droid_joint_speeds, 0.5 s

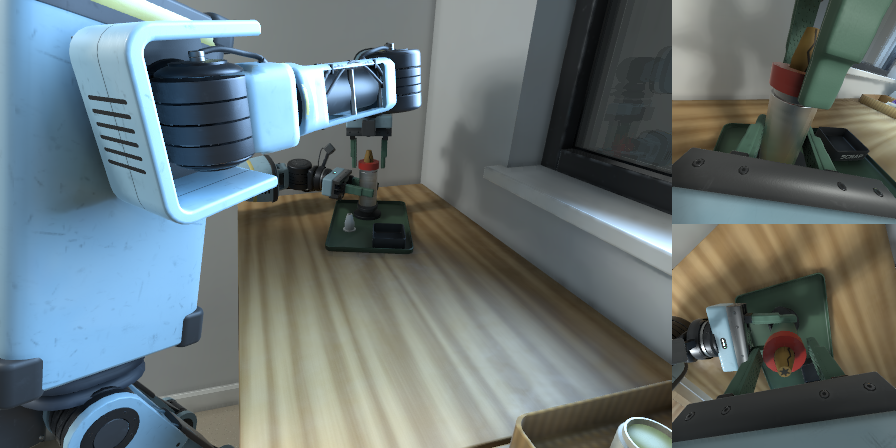R joints 110 11 -96 55 -85 87 -166, 613 -97 150, 1 0 -100, 49 -87 1, 62. L joints 60 0 -38 53 106 -43 96, 616 -107 79, 30 -95 -10, -95 -30 0, 47. Torso joints 477. Base. Camera -222 -613 421, 73 54 -41, 59 -80 -1

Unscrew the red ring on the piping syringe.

[0.00, 0.00, 0.00, -0.01, 0.00, 0.00, 0.44, 0.43, 0.00, 0.00, 0.00, 0.00, 0.00, 0.00, 0.00, 0.66, 0.000, 0.000, 0.000, 0.000]
